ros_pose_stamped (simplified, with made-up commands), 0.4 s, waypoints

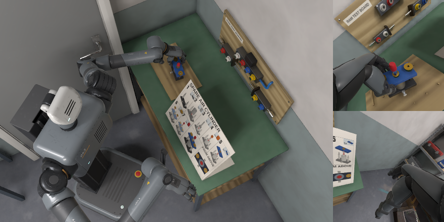R 505 3 295, 0 0 -100, 100 0 0, 96, tips 17 -13 122, 29 106 124, 6 107 125, -18 107 121. L 202 657 115, 5 -4 -100, -73 -69 -1, 42, tips 16 -18 124, 26 -76 125, 6 -77 124, -14 -43 56. Camera 621 -265 1745, -20 35 -91, 91 41 -4
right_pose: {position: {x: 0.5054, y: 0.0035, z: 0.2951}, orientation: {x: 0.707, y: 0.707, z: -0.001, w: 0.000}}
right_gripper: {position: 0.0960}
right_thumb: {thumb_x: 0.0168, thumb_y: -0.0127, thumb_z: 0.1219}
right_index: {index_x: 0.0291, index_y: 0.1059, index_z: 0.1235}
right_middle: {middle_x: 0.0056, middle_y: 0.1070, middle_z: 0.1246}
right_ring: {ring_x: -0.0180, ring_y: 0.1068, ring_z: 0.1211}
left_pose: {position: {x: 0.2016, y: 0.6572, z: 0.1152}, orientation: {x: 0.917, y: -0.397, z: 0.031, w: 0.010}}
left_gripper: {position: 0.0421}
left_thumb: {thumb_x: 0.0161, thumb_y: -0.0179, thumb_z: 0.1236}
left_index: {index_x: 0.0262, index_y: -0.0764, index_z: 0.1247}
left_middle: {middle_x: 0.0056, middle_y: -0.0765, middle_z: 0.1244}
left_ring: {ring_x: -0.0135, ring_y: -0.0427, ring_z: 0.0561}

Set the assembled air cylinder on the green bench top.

right_pose: {position: {x: 0.5051, y: 0.0023, z: 0.2952}, orientation: {x: 0.707, y: 0.707, z: 0.000, w: 0.000}}
left_pose: {position: {x: 0.2017, y: 0.6560, z: 0.1316}, orientation: {x: 0.917, y: -0.397, z: 0.032, w: 0.010}}
left_gripper: {position: 0.0267}
left_thumb: {thumb_x: 0.0201, thumb_y: -0.0499, thumb_z: 0.1146}
left_index: {index_x: 0.0252, index_y: -0.0614, index_z: 0.1217}
left_middle: {middle_x: 0.0056, middle_y: -0.0614, middle_z: 0.1200}
left_ring: {ring_x: -0.0134, ring_y: -0.0423, ring_z: 0.0567}
